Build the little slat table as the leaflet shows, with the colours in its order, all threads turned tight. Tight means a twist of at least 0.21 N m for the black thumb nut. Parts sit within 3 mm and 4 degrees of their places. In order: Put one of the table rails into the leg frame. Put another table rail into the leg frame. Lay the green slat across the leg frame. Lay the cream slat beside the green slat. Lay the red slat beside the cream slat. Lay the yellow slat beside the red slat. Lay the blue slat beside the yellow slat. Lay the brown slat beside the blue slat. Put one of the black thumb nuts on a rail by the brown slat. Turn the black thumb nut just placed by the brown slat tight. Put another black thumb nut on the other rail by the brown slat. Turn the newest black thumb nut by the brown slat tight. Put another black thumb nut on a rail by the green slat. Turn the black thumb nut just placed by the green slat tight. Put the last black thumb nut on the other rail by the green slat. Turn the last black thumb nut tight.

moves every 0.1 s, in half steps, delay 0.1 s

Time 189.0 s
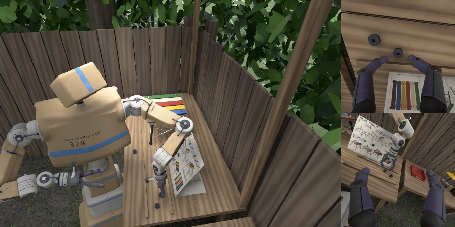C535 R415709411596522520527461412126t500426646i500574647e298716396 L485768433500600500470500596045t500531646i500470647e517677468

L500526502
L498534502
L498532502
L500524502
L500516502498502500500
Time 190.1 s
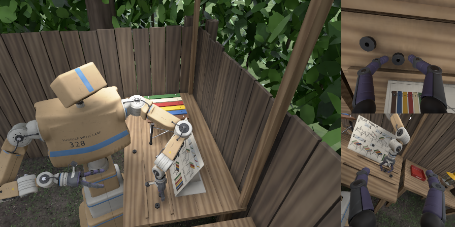C535 R415709411596522520527461412126t500426646i500574647e298716396 L485777432500600500471500596043t500530646i500471647e515682468

Lt500495500i500505500
Lt500495500i500505500
Lt500495500i500505500
Lt500494500i500505500
Lt500494500i500505500
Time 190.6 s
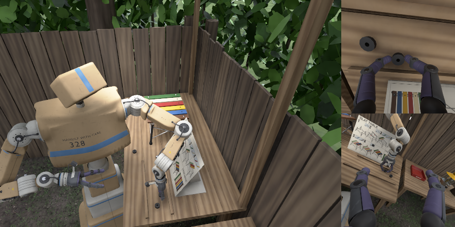C535 R415709411596522520527461412126t500426646i500574647e298716396 L485777432500600500471500596027t500522646i500478647e515682468

Lt500497499i500504499
Lt500494497i500511496
Lt500490496i500517494
Li500517494
Lt500489496
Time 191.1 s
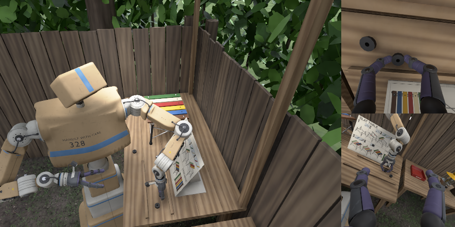C535 R415709411596522520527461412126t500426646i500574647e298716396 L485777432500600500471500596024t500520646i500480646e515682468

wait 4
L500498502
hold
hold
hold
L500484502
L500468502
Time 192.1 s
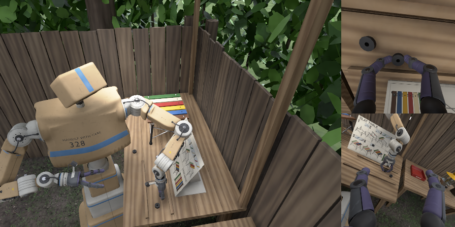C535 R415709411596522520527461412126t500426646i500574647e298716396 L485777433500600500471500596024t500520646i500480646e516681468

L500448500
L498432502e509452493
L498416502e510424487
L498410502e508412489
L500418502e503420492
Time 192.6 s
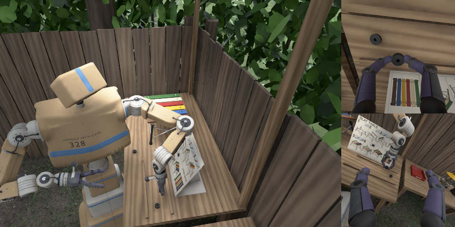C535 R415709411596522520527461412126t500426646i500574647e298716396 L485762433500600499471501596024t500520646i500480646e518667468

L498430502e501436496
L498454502e495454495
L500470500e498470498
L500486500e500484498
Le497496496
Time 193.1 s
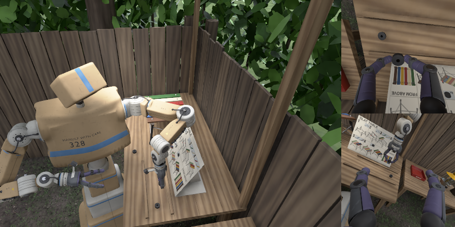C535 R415709411596522520527461412126t500426646i500574647e298716396 L485749432500600500471500596024t500520646i500480646e518656467

L498498502
hold
B499500501
B495502511
B488506527
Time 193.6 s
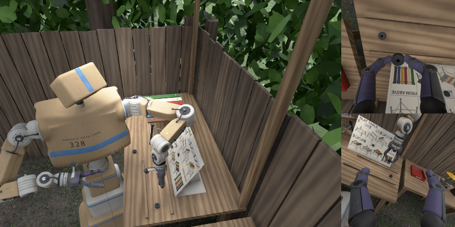C535 R415709411596522520527461412126t500426646i500574647e298716396 L485749433500600500471500596024t500520646i500480646e518656469

B479509545
B473511557
B472511561
B474511556
B480508543
